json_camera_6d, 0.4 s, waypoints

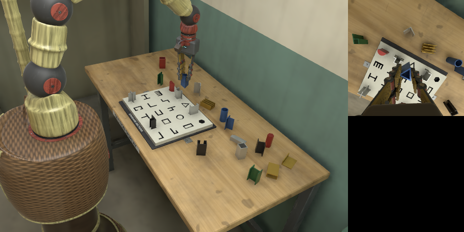R 51 -183 1413, -5 79 61, 87 34 -36, 23. Base. Camera 876, 4 -79 -61
{"arm": {"position": [0.051, -0.183, 1.413], "rotation": [0.494, -0.516, 0.700, 0.868, 0.336, -0.365], "gripper": 0.023}, "base": [0.000, 0.000, 0.000]}

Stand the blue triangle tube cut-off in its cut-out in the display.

{"arm": {"position": [0.055, -0.115, 1.421], "rotation": [0.499, -0.512, 0.699, 0.866, 0.332, -0.374], "gripper": 0.000}, "base": [0.000, 0.000, 0.000]}
